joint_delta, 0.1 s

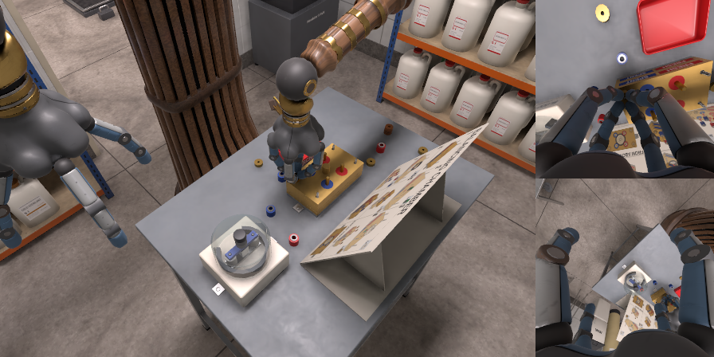R joints 107 106 -84 117 107 -88 -73, 412 -627 373, 0 0 -100, 10 99 0, 195, tips 0 -110 179, 109 0 179, 0 109 179, -109 0 179. L joints -1 88 -107 97 -95 73 -149, 507 -203 96, 1 0 -100, -37 93 0, 11, tips 0 16 179, 16 0 179, 0 -14 178, -14 0 178. Torso joints 405. Base. Camera 868 -687 816, -43 46 -78, 76 65 -5

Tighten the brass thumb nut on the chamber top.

R500500501500501499500500t500500500i500500500m500500500 L498502493496505493343513t500500500i500500500m502487506r486498506 B500500500
